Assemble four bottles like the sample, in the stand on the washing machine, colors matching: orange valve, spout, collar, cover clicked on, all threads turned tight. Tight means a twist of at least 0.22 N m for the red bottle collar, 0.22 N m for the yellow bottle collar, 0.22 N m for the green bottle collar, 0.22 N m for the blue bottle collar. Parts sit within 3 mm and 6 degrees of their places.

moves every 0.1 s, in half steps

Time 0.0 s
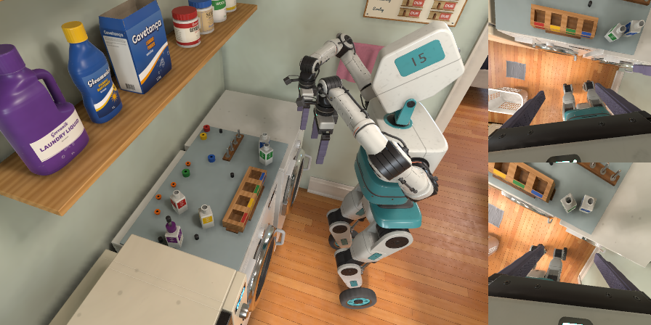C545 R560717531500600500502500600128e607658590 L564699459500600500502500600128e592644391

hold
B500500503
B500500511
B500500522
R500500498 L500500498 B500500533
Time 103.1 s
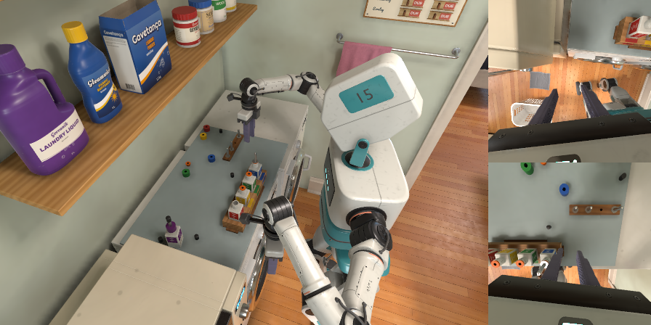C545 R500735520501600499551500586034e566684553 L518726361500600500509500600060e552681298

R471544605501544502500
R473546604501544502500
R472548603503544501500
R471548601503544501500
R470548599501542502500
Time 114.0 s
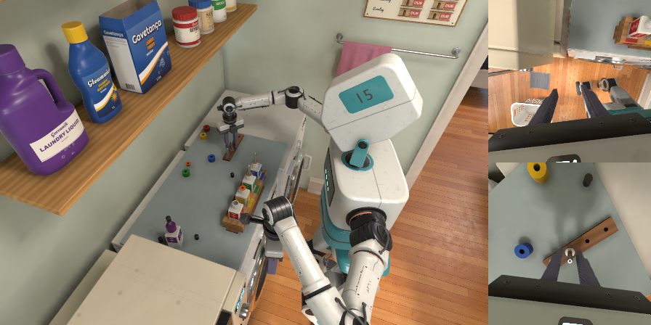C545 R477774546500600500588500547034e552697547 L518726361500600500509500600060e552681298

hold
hold
hold
hold
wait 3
R499474498500498500500
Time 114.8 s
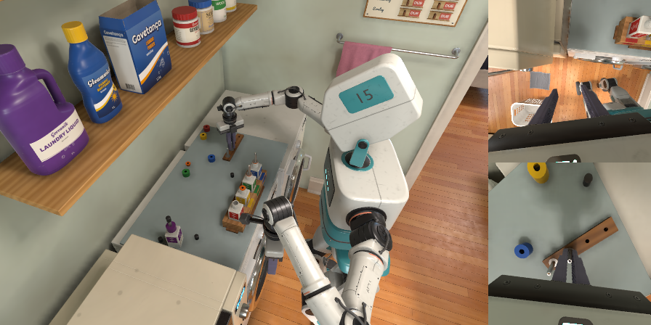C545 R477774546500600500588500547010e552697547 L518726361500600500509500600060e552681298

R501446493
R506426471500490500500
R511416444500482500500
R514416424499476498500
R517422412499472498500e496460491
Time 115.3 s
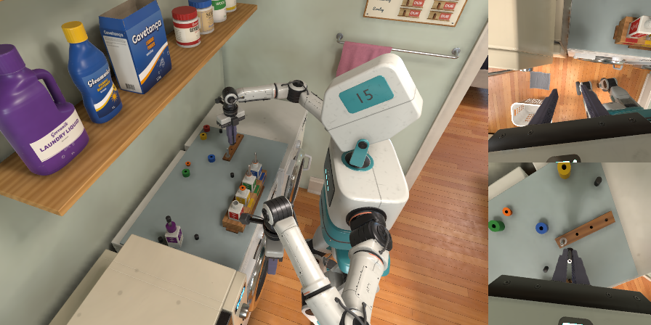C545 R480752532500600500580500560010e554690547 L518726361500600500509500600060e551681298

R515430404499468498500
R516434401499468498500
R520440399499468498500
R519444397500466500500
R519448393500464500500
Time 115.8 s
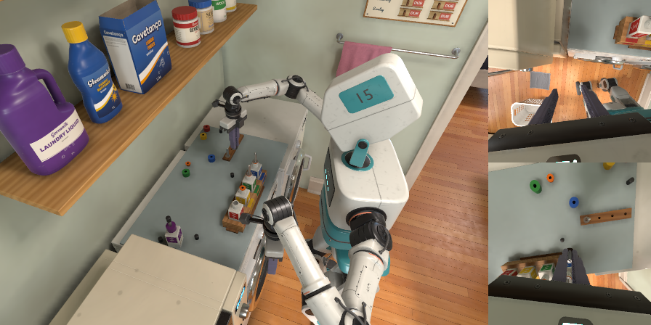C545 R484736507500600501560500580010e550681542 L518726361500600500509500600060e551681298

R518454391499464498500
R519462388497464499500
R520468386497464499500e467472451
R522478385500462500500
R520490386500462500500
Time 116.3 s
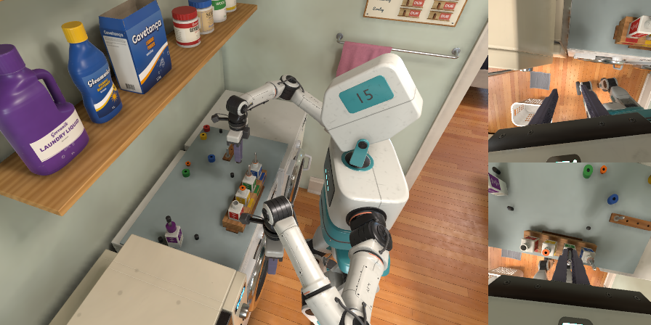C545 R490726472500600501524499597010e540674529 L518726361500600500509500600060e551681298

R517506394497466499500
R516520410497472499500
R512524437498480501500
R506520462500488500500
R503512483500494500500
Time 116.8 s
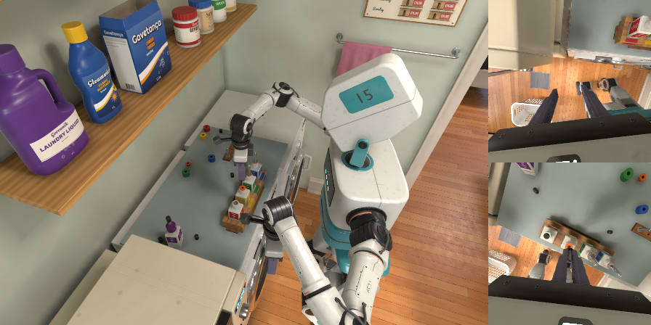C545 R493731454500600501503499600010e532675517 L518726361500600500509500600060e551681298

R500504496
hold
hold
hold
R501514502
R502530504
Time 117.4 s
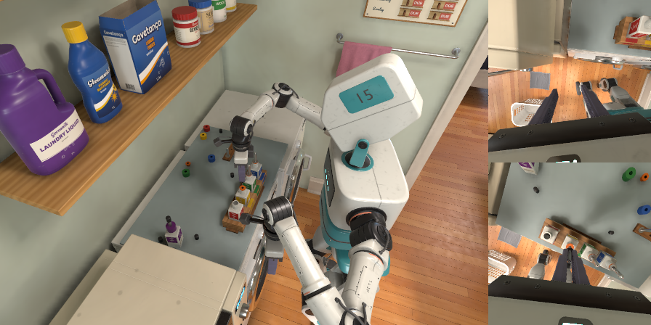C545 R493732454500600500503500600010e532675517 L518726361500600500509500600060e552681298

R502538504e500512509
R501538502e499512507
R500532500e498512505
R500526500
R500520500
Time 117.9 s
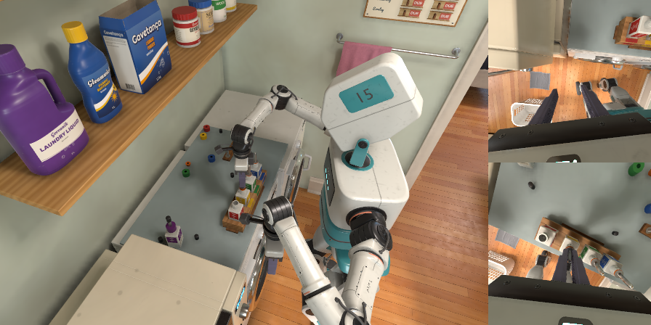C545 R494742454500600501503499600010e532679518 L518726361500600500509500600060e552680298

R500516500
R500508500
R500502500
hold
hold
R500502500500500500516
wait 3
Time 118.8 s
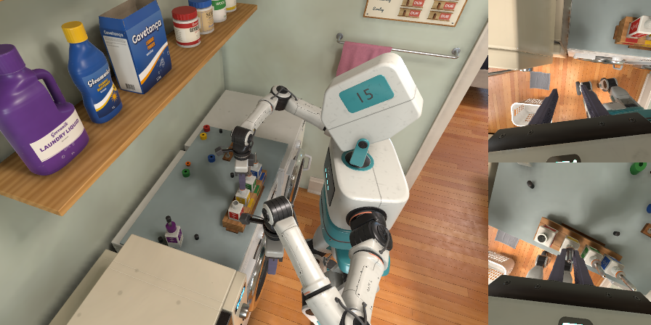C545 R494744454500600500503500600027e531680519 L518726361500600500509500600060e552680298

hold
hold
R500484500
R500458500
R498440501500500500532
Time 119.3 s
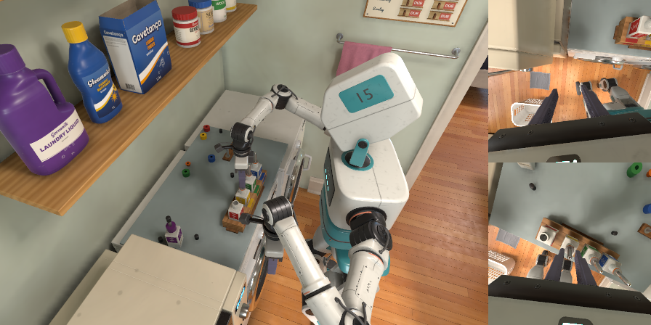C545 R493738454500600500503500600026e532678518 L518726361500600500509500600060e552680298

R495434504
R486450522500508500500
R472478552499518503500
R457508576500524504500
R447532592501528506500e521514543
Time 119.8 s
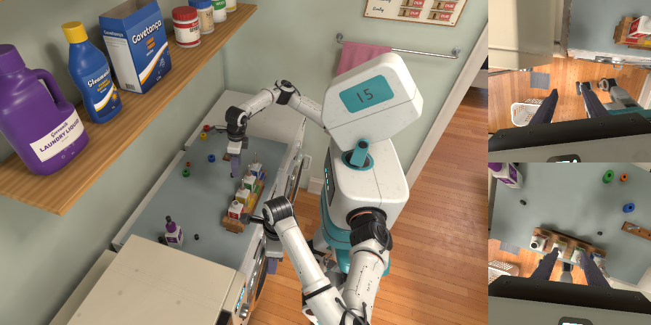C545 R488730464498600500515500599058e535675522 L518726361500600500509500600060e552680298

R443544599502532508500
R443548599503532507500
R443552599503532507500
R445556598503532507500
R447558597503530507500
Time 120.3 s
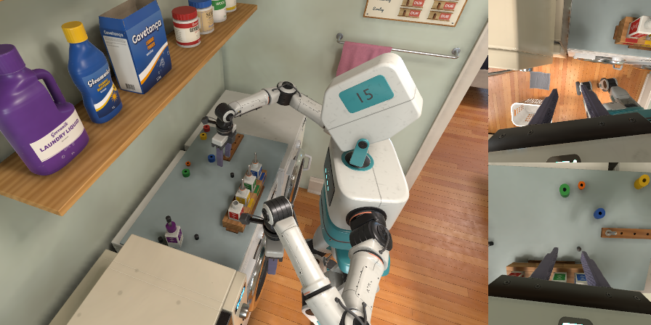C545 R471746495492600504547500588058e539683532 L518726361500600500509500600060e552680298

R446558595503530507500
R446560595505530506500
R445562593505530506500
R449560587505528506500
R454554580504526505500
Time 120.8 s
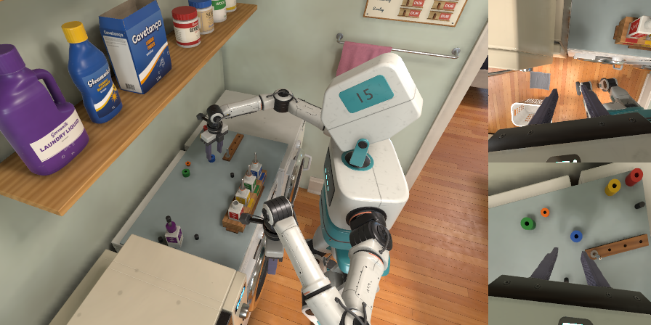C545 R457763521490599511570499572058e537692531 L518726361500600500509500600060e552680298

R463544565504520505500
R474532544503514505500
R484518521502508504500
R495506507
R497500499
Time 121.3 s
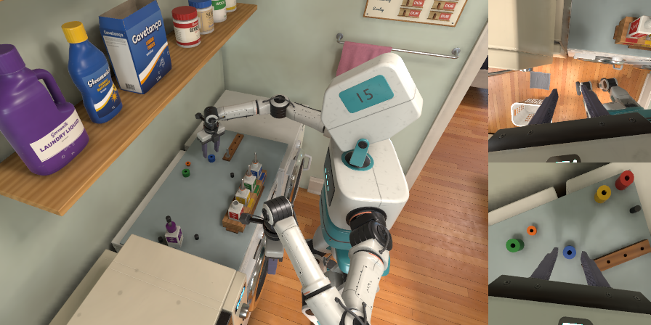C545 R452769529489599513576500565058e534696527 L518726361500600500509500600060e552680298

hold
hold
hold
R500516500
R499532503
R499538503
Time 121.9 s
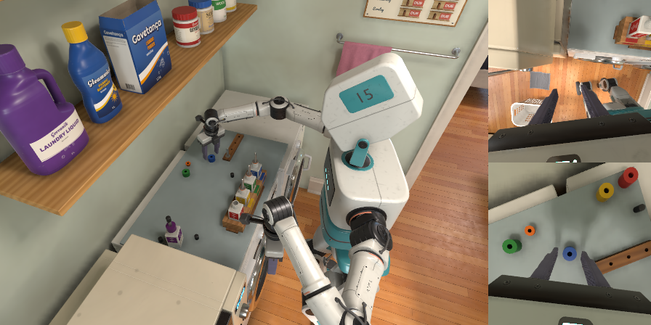C545 R452773530489598513576500565058e534698527 L518726361500600500509500600060e552680298

R500534500
R500526500
R501520502
R500510500
hold
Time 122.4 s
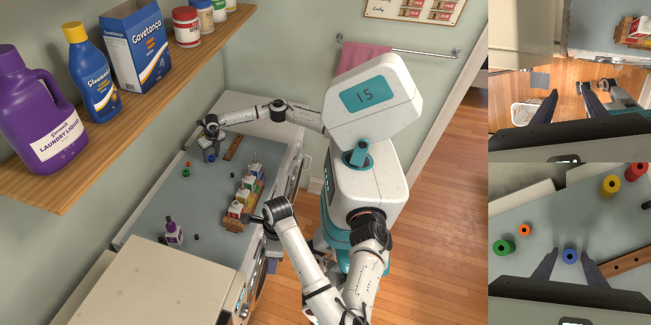C545 R452779529489598513576500565058e533701527 L518726361500600500509500600060e552680298

hold
R500500500500502500460
R501500502500502500460
R500500500500500500460
R500500500
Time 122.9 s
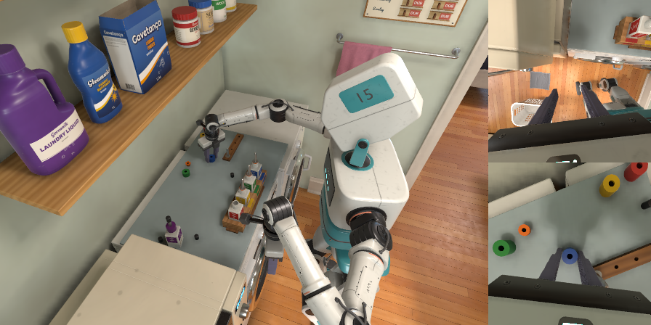C545 R452779530489598514576500564037e533701527 L518726361500600500509500600060e552680298

R500500500500500500461
hold
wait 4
R504474498500498500500
R512446492500496500500
R530422479500488500500
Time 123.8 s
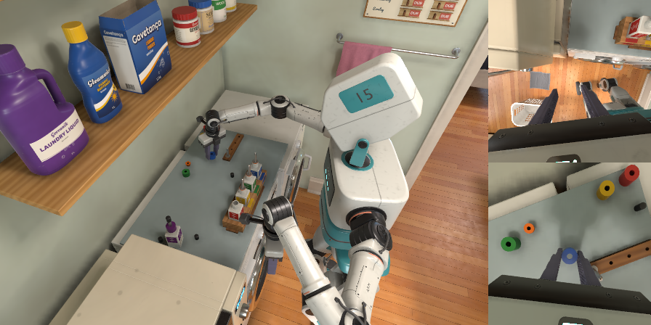C545 R454771528488598513575500566037e535698529 L518726361500600500509500600060e552680298

R550412467499480498500e541444547
R566410457499476498500
R572414452499474498500
R576420450499472498500
R579424448498470496500
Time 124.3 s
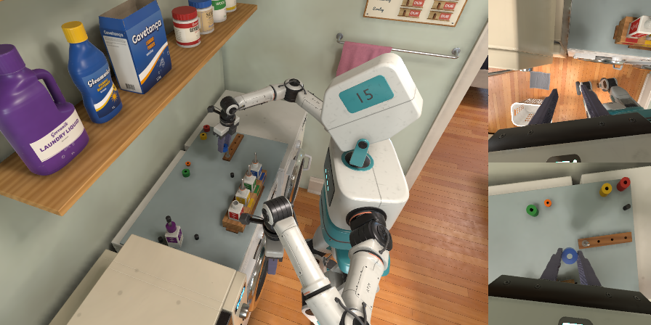C545 R472747516484598510556500583037e548685542 L518726361500600500509500600060e552681298

R583428446498468496500
R584432444499468498500
R587438442499468498500
R589444441498466496500
R586458443500466496500e525480510
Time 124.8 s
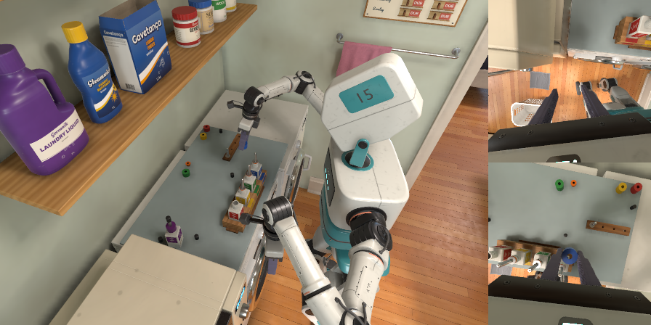C545 R496730500482598505528500596037e559680548 L518726361500600500509500600060e552681298

R577474447501470497500e521482507
R557494461499478498500
R535508476499486498500
R516510488
R505504496499498498500
